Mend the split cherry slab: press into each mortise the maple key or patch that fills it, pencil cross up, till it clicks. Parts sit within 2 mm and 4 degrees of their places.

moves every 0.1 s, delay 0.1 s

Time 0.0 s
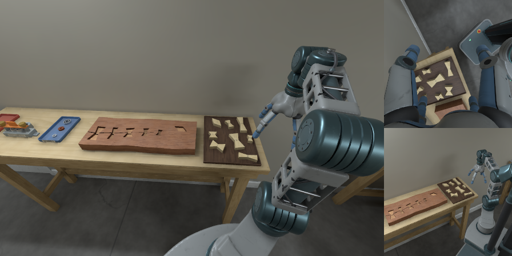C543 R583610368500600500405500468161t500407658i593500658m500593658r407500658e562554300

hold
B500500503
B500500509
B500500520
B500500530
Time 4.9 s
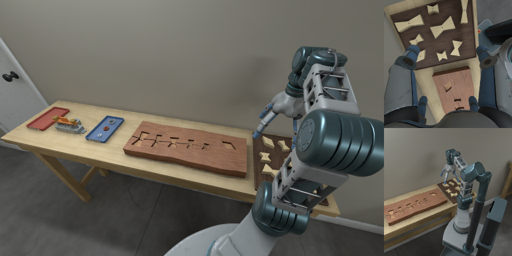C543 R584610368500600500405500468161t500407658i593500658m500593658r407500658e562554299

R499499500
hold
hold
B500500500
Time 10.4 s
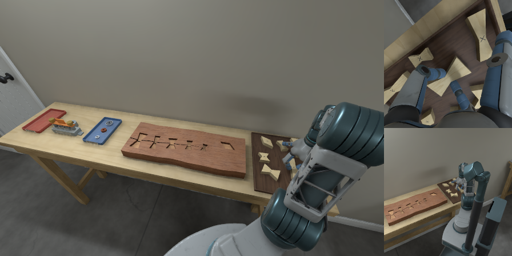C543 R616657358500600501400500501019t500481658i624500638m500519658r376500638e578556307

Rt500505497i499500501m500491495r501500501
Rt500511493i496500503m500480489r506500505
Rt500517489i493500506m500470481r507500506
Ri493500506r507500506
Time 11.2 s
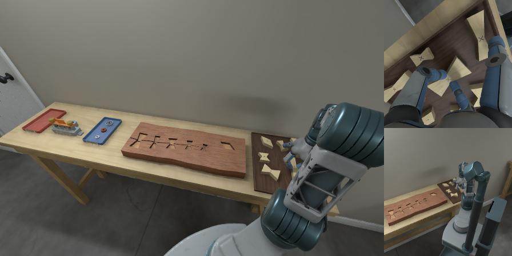C543 R616654358500600501400500501015t500484656i612500647m500517657r388500648e577556306

R500482500i493500505r507500505
R500490500i493500504r507500504
Ri494500504r506500503
hold
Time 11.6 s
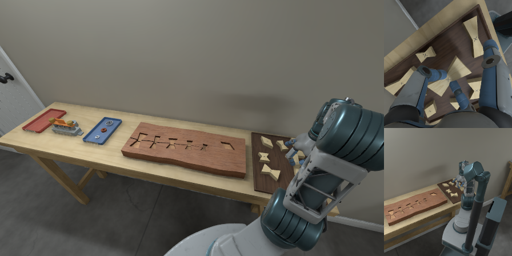C543 R616649358500600501400500501015t500484656i605500653m500517657r396500653e576555305

Ri496500502r504500502
R499496500i499500500m500471481r505500502
R497487501
R491480502500501501500t500516491i499500500
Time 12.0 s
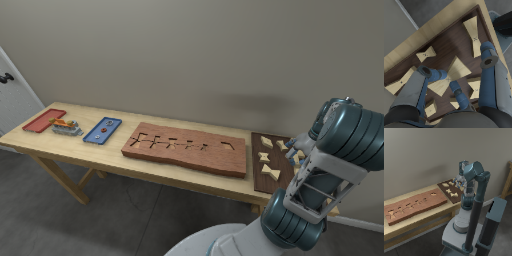C543 R615647358500600501400500501015t500484656i602500654m500517657r401500655e575555304

R479481504500502501500i497500501
R466486507500502500500i496500502
R454493510500502500500
R448498511500503501500
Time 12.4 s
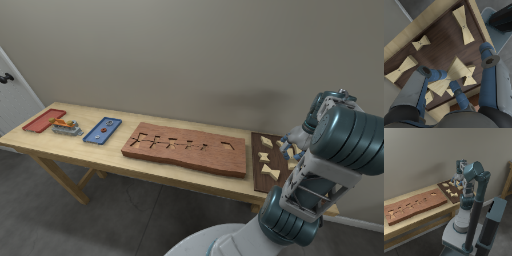C543 R602641361500600501400500504015t500484656i599500655m500517657r403500656e568554301

R447500511499503501500
R447500511499502501500
R446500511500502501500
R446500511500503501500
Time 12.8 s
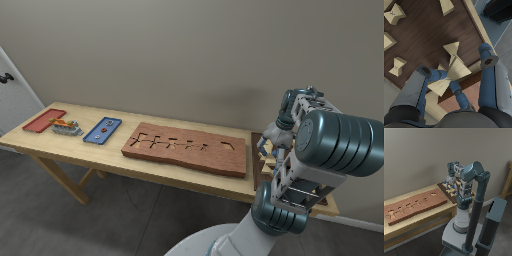C543 R579641365499600501400499508015t500484656i598500656m500517657r403500656e560554299

R446500511500503501500e490500502
R446500511500502501500
R447500511500502501500
R446500511500502501500
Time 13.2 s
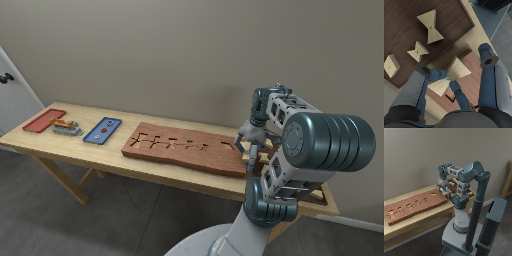C543 R556641370499600501401499512015t500484656i598500656m500517657r403500656e555554301

R446500511500502502500
R446499511500503502500
R446499511500503501500
R446500512501502501500
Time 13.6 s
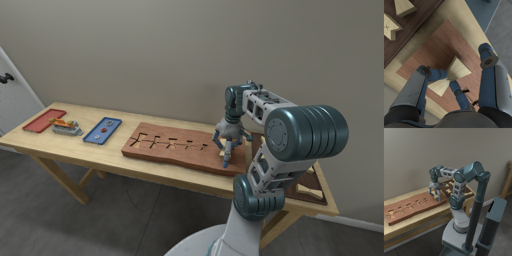C543 R533641375498600501401498516015t500484656i598500656m500517657r403500656e548554307

R447500511501502501500
R447500511500502501500
R446500511500503501500
R446500511
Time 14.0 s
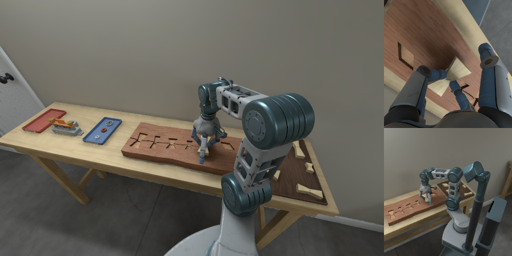C543 R510641379497600501402497520015t500484656i598500656m500517657r403500656e539554316

R447500511501502501500
R447500511501503501500
R446500511500503501500
R446500511500502501500
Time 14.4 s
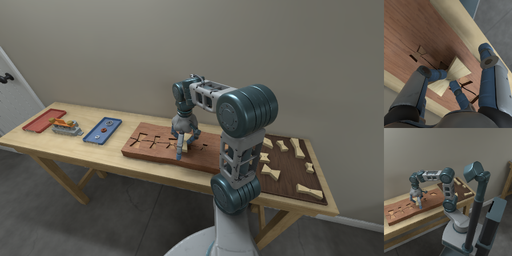C543 R484641384497600501403497524015t500484656i598500656m500517657r403500655e526555325

R447500512501502501500
R450499510501503501500
R455499509
R462500508501502501500
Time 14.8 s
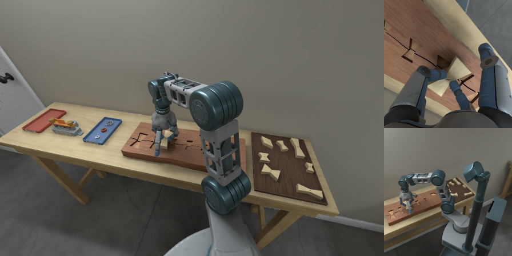C543 R466641388496600502404496527015t500484656i598500656m500517657r403500655e512558332

R471500506
R479500504
R489500502
R497500501
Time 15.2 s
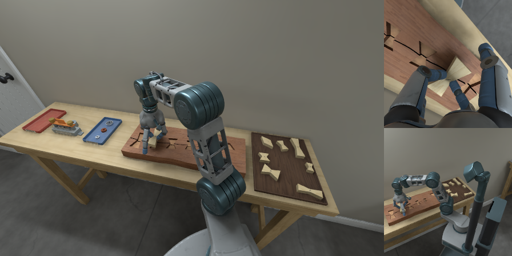C543 R457641390496600502404496528015t500484656i598500656m500517657r403500655e505560335

hold
hold
R490500502
R479500504
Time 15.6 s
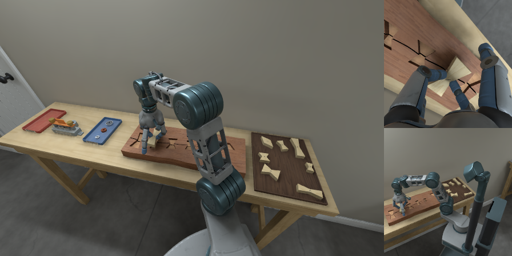C543 R455641391496600503404495528015t500484656i598500656m500517657r403500655e504560336

R468500506
R463500507500501500500
R464503508
R468506506
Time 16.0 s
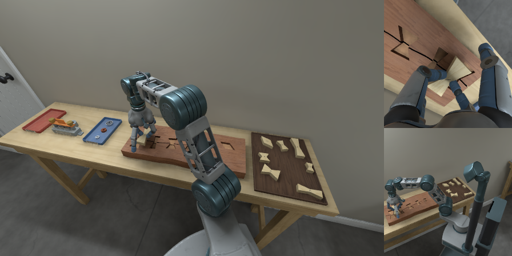C543 R441642393496600502404495529015t500484656i598500656m500517657r403500655e493566340

R479509504
R489511502
R496508502
hold
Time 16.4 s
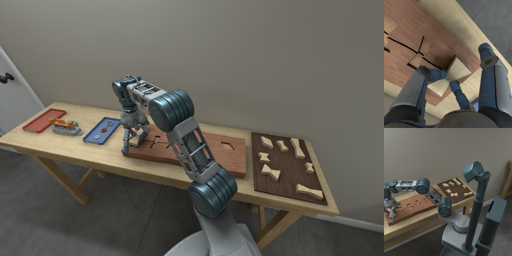C543 R435646394496600502404495529015t500484656i598500656m500517657r403500655e487569342

Rt500516492i499500500m500470481
hold
R501500500
R501502500
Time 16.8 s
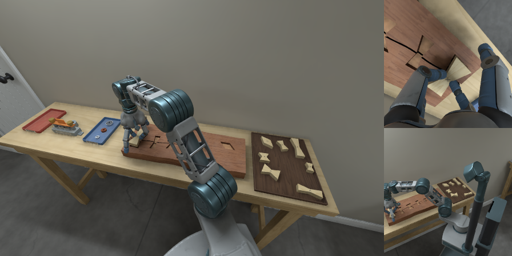C543 R435646395496600502404495529015t500483657i597500656m500516657r403500655e488569342

R501504500499499499500
R500505500
R500505500
R500505499
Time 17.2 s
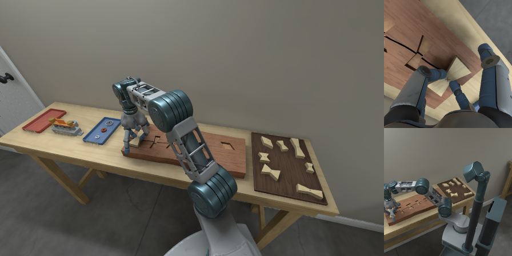C543 R435648394497600501404496528015t500483657i597500656m500516657r403500655e487570343

R500505500
hold
hold
hold
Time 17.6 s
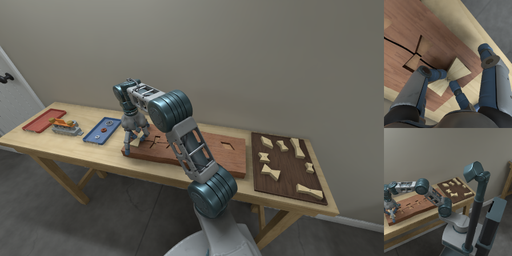C543 R435649394497600501404496528015t500483657i597500656m500516657r403500655e487570343

Rt500513493m500478486
Rt500504498m500492496
Rt500499500m500501500
Rt500497500m500503500
Rt500496500m500504500
hold
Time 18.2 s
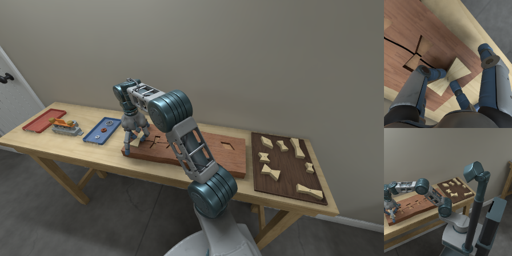C543 R435649395497600502404496528021t500480657i597500656m500520657r403500655e487570343

Ri508500496m500503500r492500496
Rt500499500i517500490r486500492
R500499500i518500490m500502500r481500488
R500494500t500499500i514500491r483500489
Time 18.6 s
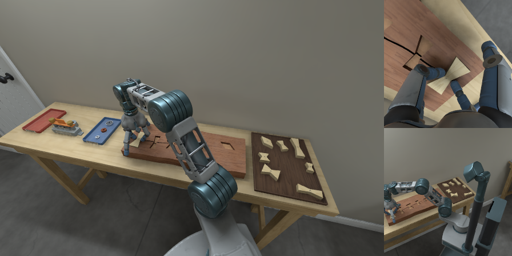C543 R435649395497600502404496528026t500478657i613500647m500523657r388500647e487570343

R497489500i511500492r487500491
R490491502i509500493r491500493
R484496505
R485501505i504500496
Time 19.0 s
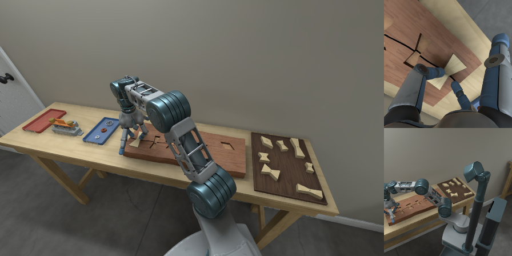C543 R430646396497600501404496528027t500477657i622500640m500523657r377500639e484572344

R491504503
R497506501r499500499
R499508500i501500499
R500510500
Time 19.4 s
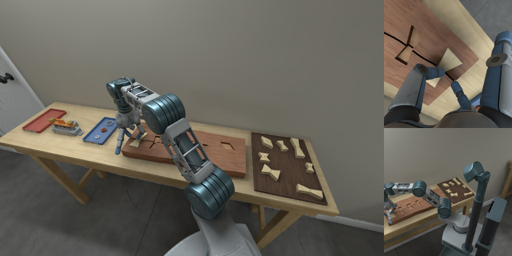C543 R429647396497600502404496528027t500478656i623500639m500523657r376500639e481574345

R500512500t500499501
R499512501t500498502
Rt500497503
Rt500495503
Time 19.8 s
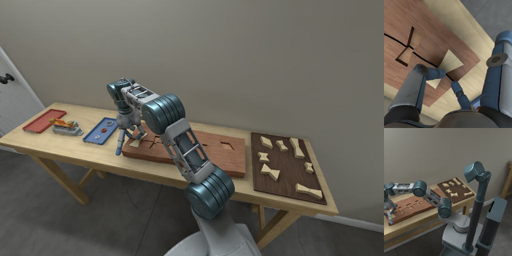C543 R429648397497600502404497528025t500480655i624500638m500523657r376500638e481574346

R498511501500500501500t500495504
Rt500494504
Rt500493504
R498510501t500485504m500507500
R502502500500500501500t500470503m500519500
R508493498t500460502m500523501
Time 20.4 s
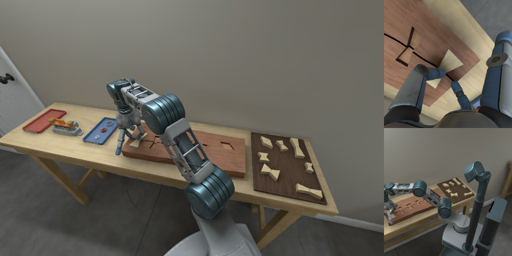C543 R429648396497600502404497528030t500478656i624500638m500526657r376500638e481574345

R524488494500502501500t500460500m500518500
R537486491500502501500t500487499
R547491487500502500500t500507499
R551496486500503500500t500513500
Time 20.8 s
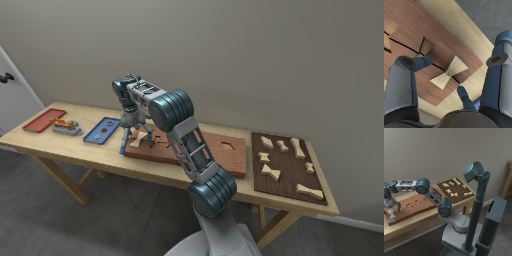C543 R443643392496600502405496531085t500443658i624500638m500547657r376500638e494565340

R554498485499503499500t500510500
R555499485499503499500
R554500485499503499500e542488482
R554500485499503499500
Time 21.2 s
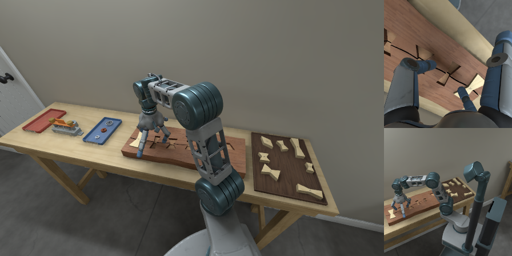C543 R463643387497600502406496535076t500452658i624500638m500547657r376500638e512558331

R555500485499503499500
R554500485499503499500
R554500485499503499500
R555500485499503499500
